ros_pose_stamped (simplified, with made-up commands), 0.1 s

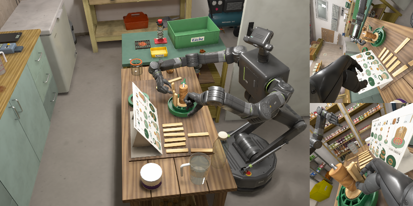R 565 -171 143, -66 62 -43, 68 73 0, 10, tips 15 29 124, 15 63 126, 7 45 65, -10 43 57, -22 41 52. L 644 249 353, 51 -13 -85, 24 97 0, 16, tips 15 -25 124, 15 -69 125, 7 -43 74, -10 -40 66, -22 -39 60. Base. Camera 1087 1158 1286, -22 -72 -66, -95 32 -4
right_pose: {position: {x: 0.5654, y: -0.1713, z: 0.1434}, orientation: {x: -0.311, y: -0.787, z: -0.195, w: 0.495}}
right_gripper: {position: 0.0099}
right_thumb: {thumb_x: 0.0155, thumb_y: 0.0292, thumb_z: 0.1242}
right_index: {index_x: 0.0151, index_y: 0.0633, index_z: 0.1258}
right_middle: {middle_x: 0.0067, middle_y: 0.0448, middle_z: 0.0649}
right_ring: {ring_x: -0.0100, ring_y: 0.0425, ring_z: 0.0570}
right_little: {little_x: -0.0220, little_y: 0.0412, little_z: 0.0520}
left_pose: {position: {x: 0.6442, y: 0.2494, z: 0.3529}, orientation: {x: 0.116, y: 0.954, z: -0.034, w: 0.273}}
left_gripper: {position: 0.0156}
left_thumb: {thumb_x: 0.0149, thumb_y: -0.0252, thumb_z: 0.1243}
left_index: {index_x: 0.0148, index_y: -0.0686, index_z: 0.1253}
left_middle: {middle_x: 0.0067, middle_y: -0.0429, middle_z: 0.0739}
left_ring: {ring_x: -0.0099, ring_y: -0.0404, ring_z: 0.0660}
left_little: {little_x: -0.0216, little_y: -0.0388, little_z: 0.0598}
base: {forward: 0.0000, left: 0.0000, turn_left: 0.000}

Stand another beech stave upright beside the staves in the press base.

right_pose: {position: {x: 0.5669, y: -0.1715, z: 0.1390}, orientation: {x: -0.311, y: -0.788, z: -0.196, w: 0.494}}
right_gripper: {position: 0.0000}
right_thumb: {thumb_x: 0.0163, thumb_y: 0.0365, thumb_z: 0.1224}
right_index: {index_x: 0.0162, index_y: 0.0556, index_z: 0.1237}
right_middle: {middle_x: 0.0067, middle_y: 0.0448, middle_z: 0.0651}
right_ring: {ring_x: -0.0101, ring_y: 0.0426, ring_z: 0.0569}
right_little: {little_x: -0.0210, little_y: 0.0417, little_z: 0.0515}
left_pose: {position: {x: 0.6442, y: 0.2495, z: 0.3529}, orientation: {x: 0.116, y: 0.954, z: -0.034, w: 0.273}}
left_thumb: {thumb_x: 0.0151, thumb_y: -0.0251, thumb_z: 0.1243}
left_index: {index_x: 0.0146, index_y: -0.0683, index_z: 0.1252}
left_middle: {middle_x: 0.0067, middle_y: -0.0429, middle_z: 0.0738}
left_ring: {ring_x: -0.0099, ring_y: -0.0405, ring_z: 0.0661}
left_little: {little_x: -0.0214, little_y: -0.0388, little_z: 0.0598}
base: {forward: -0.0001, left: 0.0000, turn_left: 0.000}
